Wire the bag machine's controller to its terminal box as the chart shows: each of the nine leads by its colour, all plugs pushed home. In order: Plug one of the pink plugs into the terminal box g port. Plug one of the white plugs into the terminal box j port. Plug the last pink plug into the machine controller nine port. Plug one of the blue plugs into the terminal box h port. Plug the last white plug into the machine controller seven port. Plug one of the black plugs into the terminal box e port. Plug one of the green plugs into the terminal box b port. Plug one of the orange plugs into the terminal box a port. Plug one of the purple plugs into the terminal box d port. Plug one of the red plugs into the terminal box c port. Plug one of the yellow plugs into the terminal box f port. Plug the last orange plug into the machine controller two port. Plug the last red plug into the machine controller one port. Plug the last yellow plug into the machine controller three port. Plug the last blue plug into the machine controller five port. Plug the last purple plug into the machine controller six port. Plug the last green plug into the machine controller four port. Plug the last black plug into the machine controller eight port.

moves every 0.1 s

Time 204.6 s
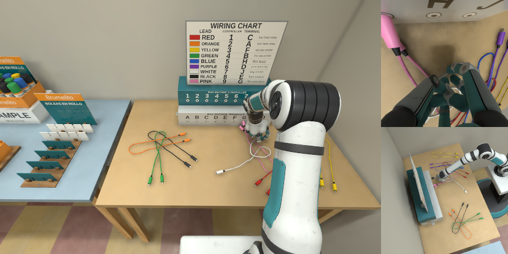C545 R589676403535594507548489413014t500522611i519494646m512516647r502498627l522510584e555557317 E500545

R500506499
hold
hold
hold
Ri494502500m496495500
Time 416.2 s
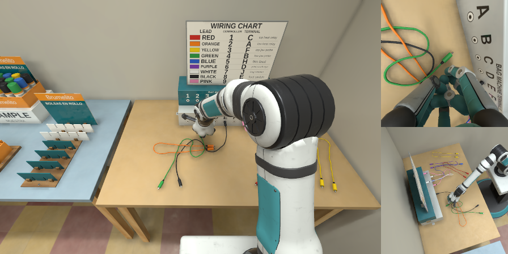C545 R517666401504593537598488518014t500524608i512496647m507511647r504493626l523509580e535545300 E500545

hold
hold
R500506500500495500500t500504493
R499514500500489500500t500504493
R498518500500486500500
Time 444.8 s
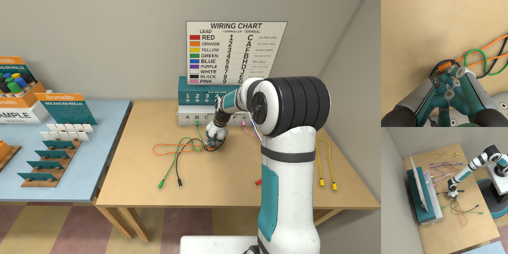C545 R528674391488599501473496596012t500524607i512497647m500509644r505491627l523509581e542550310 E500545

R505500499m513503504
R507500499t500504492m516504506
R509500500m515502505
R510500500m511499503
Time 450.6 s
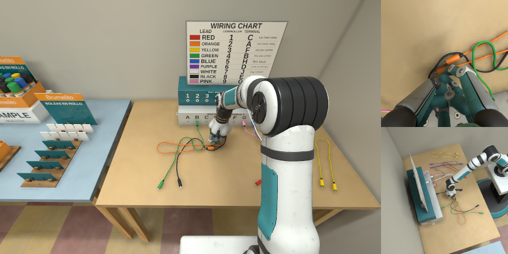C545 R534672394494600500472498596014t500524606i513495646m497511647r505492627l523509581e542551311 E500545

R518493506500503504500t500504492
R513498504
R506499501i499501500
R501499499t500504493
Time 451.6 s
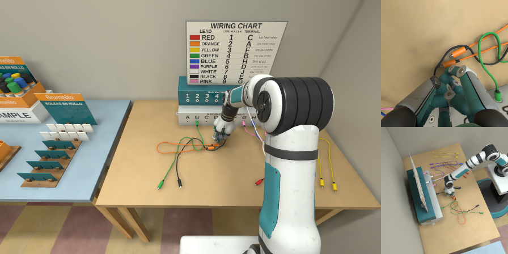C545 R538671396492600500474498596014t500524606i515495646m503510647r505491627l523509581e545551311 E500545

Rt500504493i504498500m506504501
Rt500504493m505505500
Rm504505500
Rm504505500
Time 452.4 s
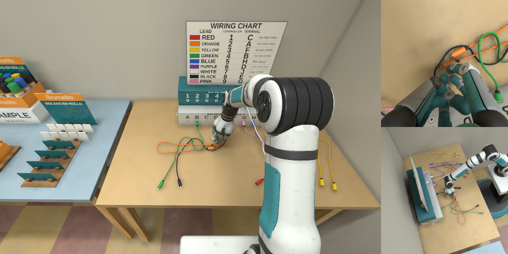C545 R538671396492600500474498597020t500524606i519493646m512516647r505491627l523509581e545551311 E500545

R499506490500501493500
R498508492500501494500
R500508496t500504493
R501507497500500499500t500504493
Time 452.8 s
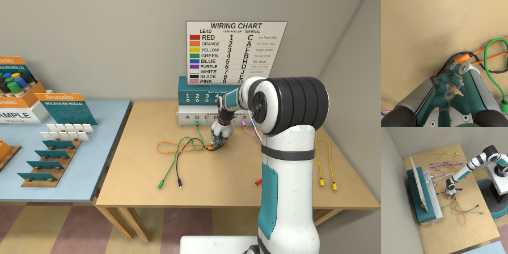C545 R538675393499600500475500597020t500524607i519493646m512516647r505491627l523509581e543551311 E500545

R501505498
R500503499
R501503499r507493488
R501504499i501501501
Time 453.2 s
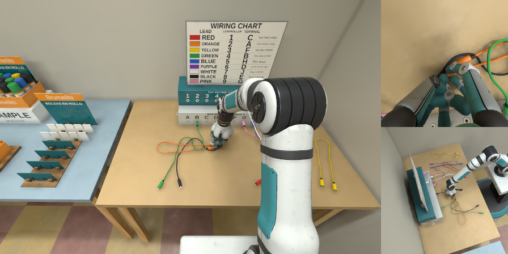C545 R537676393500600500475500597020t500523609i518493646m511517647r505491626l523509580e543551312 E500545

R501504499i502502502m502501500
Ri503504502
Ri504505502m503499501
Ri505506501m503497501
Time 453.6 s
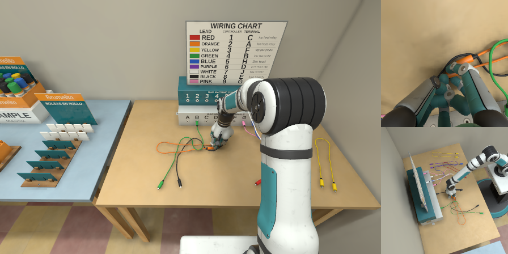C545 R537677393500600500475500597021t500524607i519493647m512518647r505491627l523509580e543552312 E500545

Ri505507500m503496501
hold
R500501499i499501499m500498499
R500499499i497501499m499498498
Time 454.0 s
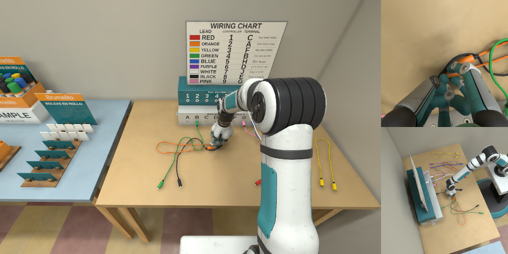C545 R537677393500600500475500597021t500524608i521493647m512517647r505491627l523509580e543552312 E500545

R500496498i496501499m499497497
R501493498i496503498m499496497
R501491498i496504498m500495497
R501489497i497505498m501495499
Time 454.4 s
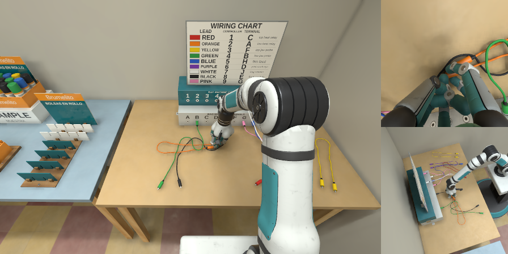C545 R537674392500600500475500597020t500524607i518492646m511517645r505491627l523509580e543551311 E500545

R501488497
R501491498
R501495498
hold
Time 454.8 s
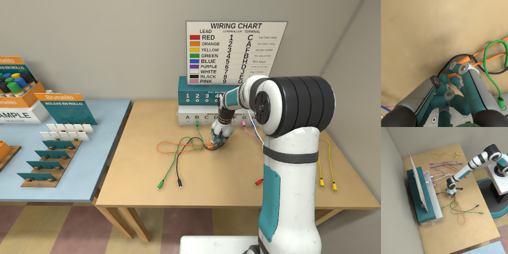C545 R537671392500600500475500597020t500524607i518493646m511517646r505491627l523509580e543549309 E500545

hold
hold
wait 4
R499498491500504500500
R497498481500508500500
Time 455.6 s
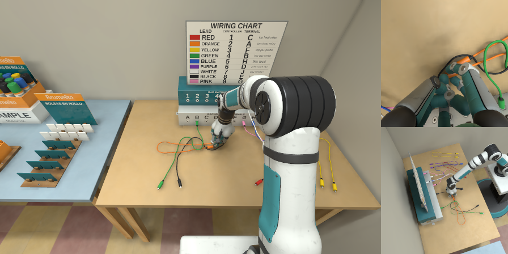C545 R537671390500600500477500597020t500524607i518493646m511517646r505491627l523509580e543549308 E500545

R494497472500512500500
R492497468500516500500
R489497466500518500500
R486498467500518500500
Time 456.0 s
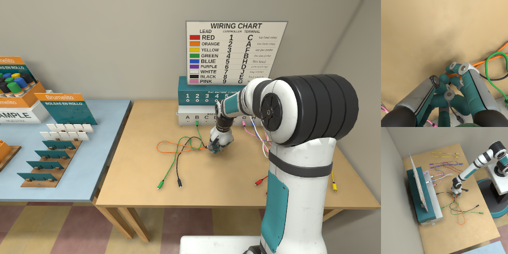C545 R533670377500600500499500600020t500524608i518493646m511517646r505491626l523509580e541543299 E500545

R483498468500515501500
R480498469500512501500
R477497470499511500500
R474497471499510500500
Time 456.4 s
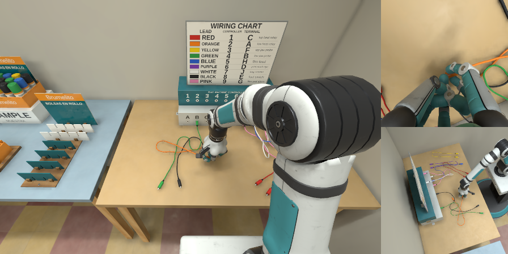C545 R524670364500600500520500598020t500524607i518493646m511517646r505491627l523509580e539539289 E500545

R472498473500509501500
R473498476500507501500
R477497482500501500500
R482497489499496500500
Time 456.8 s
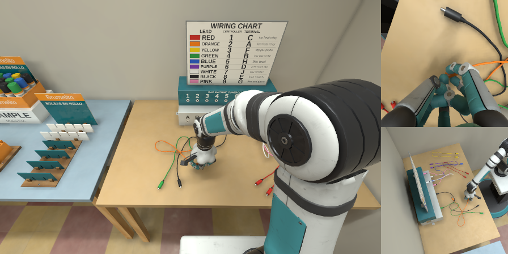C545 R512669354501600501529499596020t500524608i518493646m511517646r505491627l523509580e537537283 E500545

R490499495499496501500
hold
hold
hold
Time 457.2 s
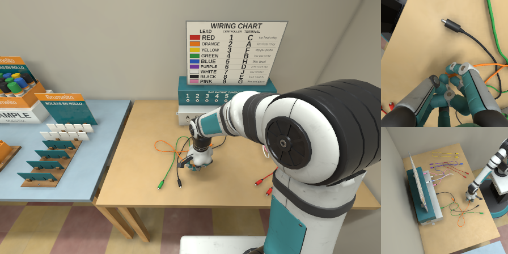C545 R509669353500600500525500597020t500523609i518493646m511517646r505491626l523509580e536537283 E500545

hold
hold
hold
R496498502500492500500
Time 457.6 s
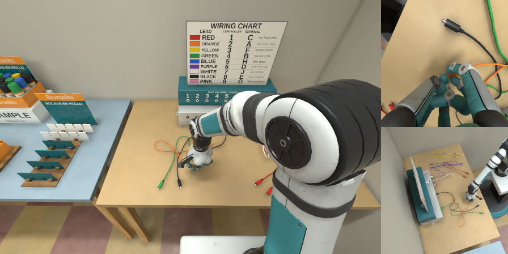C545 R509669353500600500525500597020t500524607i518493646m511517646r505491627l523509580e536537283 E500545

R490498505500482500500
R486498508500475500500
R485497511501471500500
R485497513501469500500
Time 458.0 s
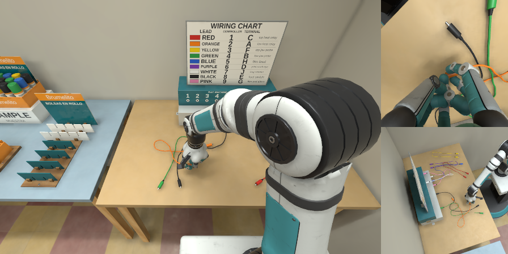C545 R504668357500600500490500600020t500524608i518493646m511517646r505491626l523509580e534539286 E500545

R485498515500469500500
R486498519500470500500
R486499521500470500500
R487499522501471499500
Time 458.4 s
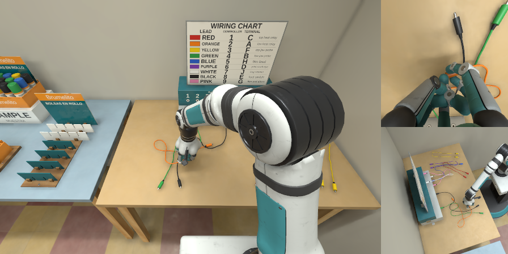C545 R497668365501600500446500584020t500524607i518493646m511517646r505491627l523509580e530542293 E500545

R488499523502472498500
R489498524502472497500
R489499525502472498500
R490500525503472498500
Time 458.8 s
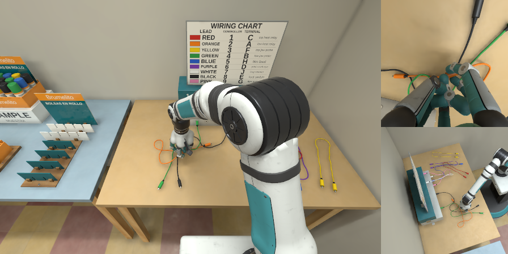C545 R492668376503600503416501554020t500524607i518493646m511517646r505491627l523509580e526546300 E500545

R490500525503473498500
R490499526503475498500
R491500528504476498500
R492500530505478498500
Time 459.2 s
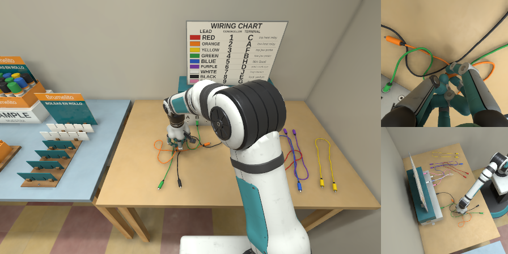C545 R488668387505600508403503522021t500523609i518493646m511517646r505491626l523509580e522551306 E500545

R493501531505479498500
R494501531506480499500
R495502532506481499500
R496502533506483499500
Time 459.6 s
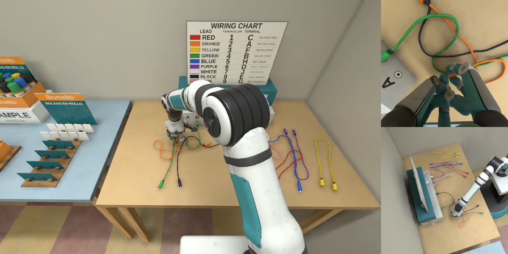C545 R484669403503598517401505487021t500524607i518493646m511517646r505491627l523509580e520557312 E500545

R497503534506485500500
R498504533507487500500
R499507530507489500500
R499511519504493500500
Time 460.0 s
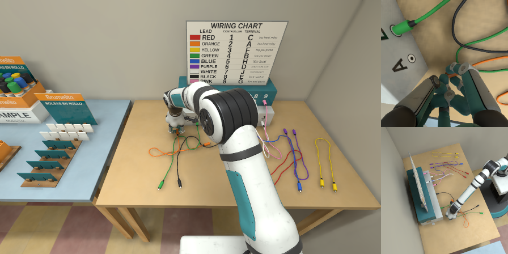C545 R482672418499596526406508467021t500524608i518493646m511517646r505491626l523509580e519563319 E500545

R500512508
R501507501
R501502499501500501500
hold
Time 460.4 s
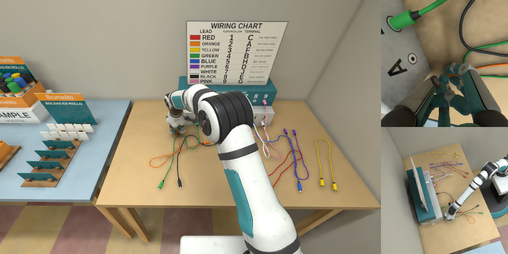C545 R482675421498596527407508465020t500524606i517493646m511516646r505491627l523509580e519566321 E500545

hold
hold
hold
hold
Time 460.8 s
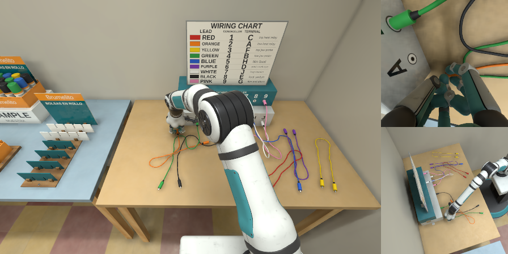C545 R482675421498596528407508465020t500524607i517493646m511516646r505491627l523509580e519566321 E500545

R500496499500499500500
R497492499500498500500
R492492500501496500500
R487495500501494500500
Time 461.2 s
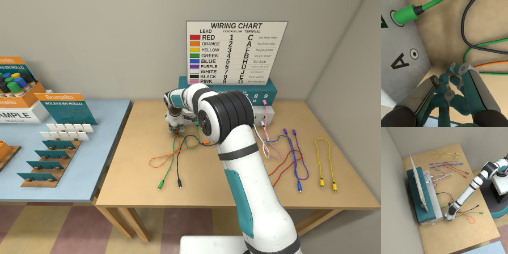C545 R480673421497596528408508462020t500524607i517494646m512516646r505491627l523509580e518566320 E500545

R485499500500493500500
R486501500500493500500
R491503500500495500500
R495504499500497500500
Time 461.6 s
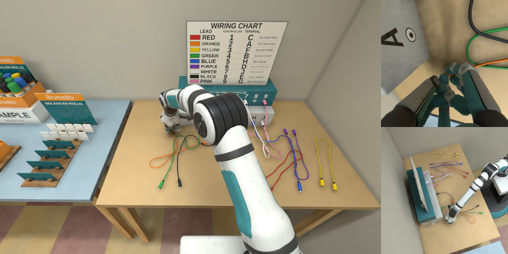C545 R474674421495596527412509453020t500524607i517494646m512516646r505491627l523509580e516568321 E500545

R499503499
hold
hold
Ri504499500m502503500
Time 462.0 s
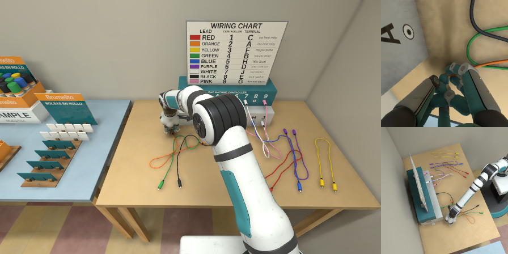C545 R474675421495596527413509452020t500524608i517493646m512516646r505491626l523509580e516568322 E500545

Ri506498500m504506499
R501500499
Rt500504493i506498499m505506500
Ri505499500m501501501
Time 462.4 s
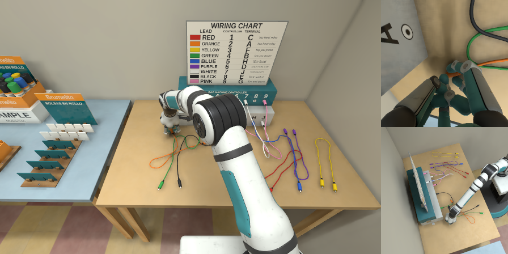C545 R474675421495596527412509452024t500524607i522491645m515521645r505491627l523509580e516568322 E500545

Rt500504493i502500500m499499501
Rt500504493i500501501
Ri499501501
Ri499501501
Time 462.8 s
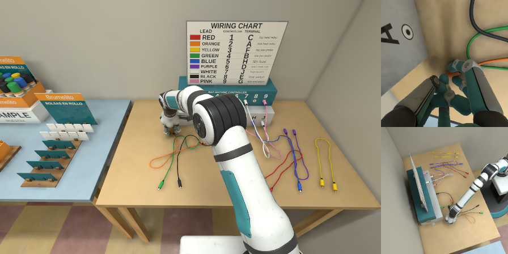C545 R474675421495596527412509452024t500524608i524491646m515520646r505491626l523509580e516568322 E500545

hold
hold
R501486499
R501475496500501500500
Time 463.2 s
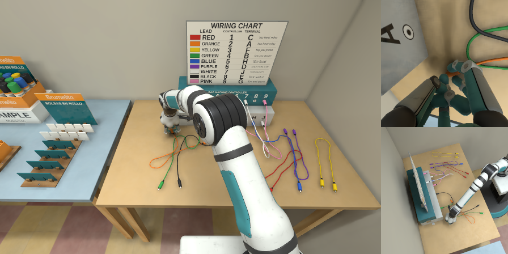C545 R474673421495596527412509452023t500524607i523492646m514520646r505491627l523509580e516567321 E500545

R502473482499507500500m500499501
R503479467497514500500
R504487459496518500500
R505495458495521500500
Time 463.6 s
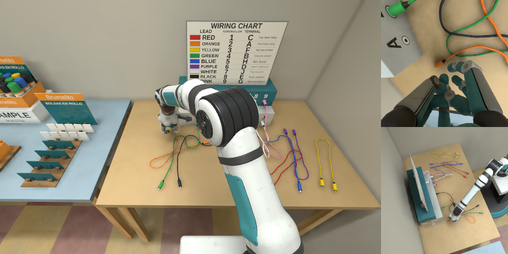C545 R475665409499597525405507469023t500524608i523492646m514520647r505491627l523509580e518558313 E500545

R506499464494526501500
R506499472493530501500
R506499482493534502500
R506500489493536503500
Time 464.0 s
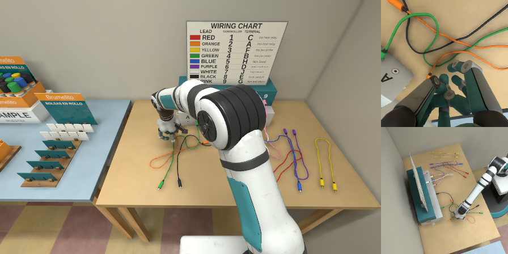C545 R477664397506599516400505505023t500524608i523492646m514519647r505491626l523509580e518555309 E500545

R507500494493536504500
R507499497494536505500
R506499497495537506500
R506499497496537507500
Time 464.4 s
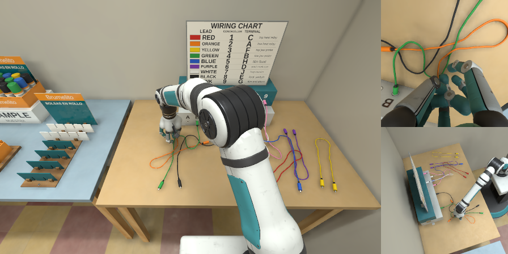C545 R479665394503600503422501563023t500524607i523492646m514519647r505491627l523509580e519556311 E500545

R506499496497537508500
R506499496498536508500
R506499496499536508500
R504500495500536508500
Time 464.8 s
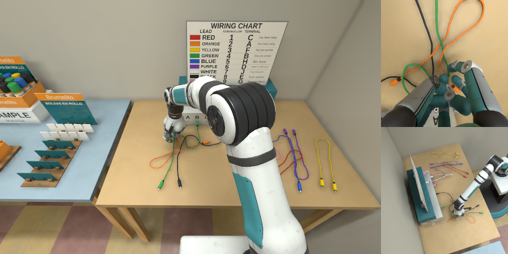C545 R481665393494600500461497592023t500524608i523492646m514519647r505491626l523509580e523554310 E500545

R504500495501537508500
R504499495502537507500
R503499495503536507500
R501499496504536507500
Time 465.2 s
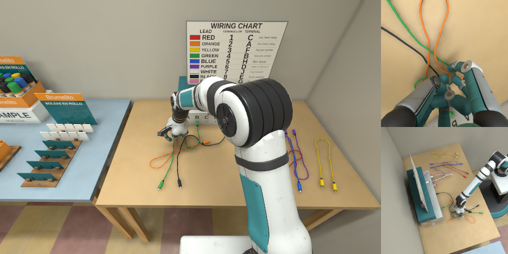C545 R482665392484598510524494597023t500524607i523492646m514519647r505491627l523509580e526550305 E500545

R501499499505536506500
R501499503506536505500
R501500511506534504500
R501500518506531504500
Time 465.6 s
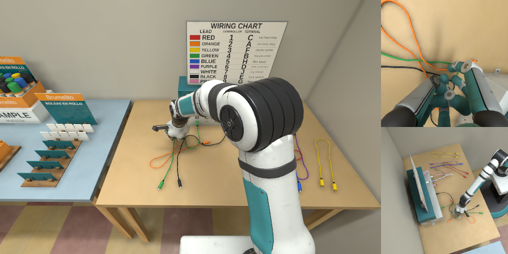C545 R482665395487595527571490570023t500524608i523492646m514519647r505491626l523509580e526547302 E500545

R501499523505527503500
R501498524504522501500
R501499520503516500500
R501499515503511501500
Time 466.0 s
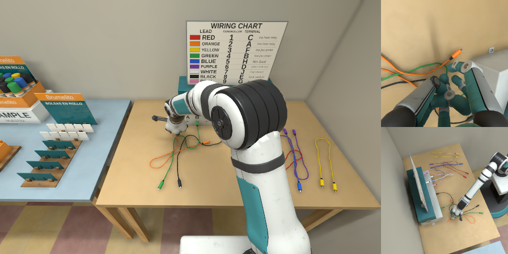C545 R482665404494594535589489544023t500524607i523492646m514519647r505491627l523509580e523551306 E500545

R502498508
R502498502501502500500
R501499499
hold
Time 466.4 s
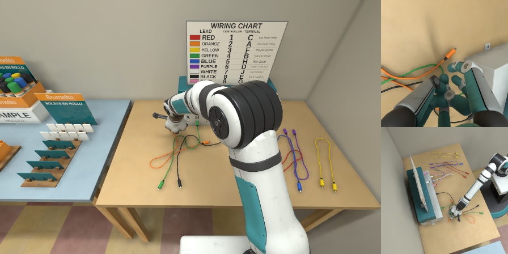C545 R483665407497593537592489537023t500524608i523492646m514519647r505491626l523509580e522551307 E500545

hold
hold
Ri494503500m496495500
hold
Ri494502500m496495500
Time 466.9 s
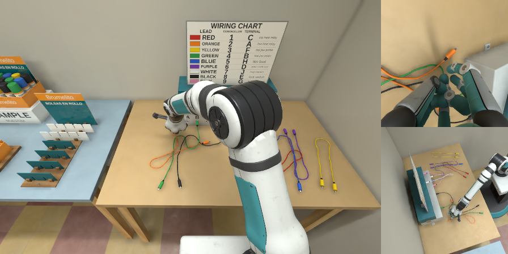C545 R483665407497593537592489537020t500524607i519494646m512516647r505491627l523509580e522552307 E500545

Ri494502500m496495500
Ri494502500m496495499
Ri494502500m497496500
hold
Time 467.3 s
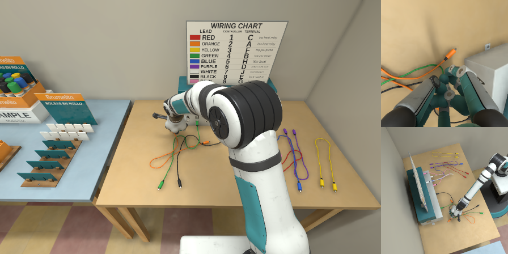C545 R483665407497593537592489537016t500524608i513496647m508511647r505491626l523509580e522551307 E500545

hold
hold
R498506502500494500500t500504492
R496513505500488500500
R495518508500486500500
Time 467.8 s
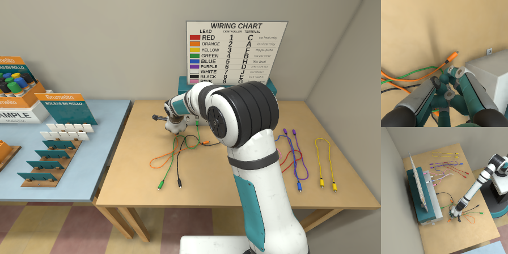C545 R481669408493593537589489545016t500524606i512496647m507511647r505491627l523509580e522553309 E500545

R495518508501486500500t500504493
R497516504501491500500t500504493
R499512501500496500500t500504493
R499507501
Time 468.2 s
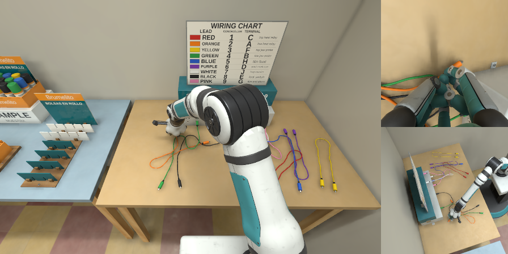C545 R480676411489593536581488557015t500524606i511496646m507511647r505491627l523509580e521557313 E500545

R500504501t500503492
R500505500i503499502
R501505500i505498504
R501506500t500504493i507498504m501498499
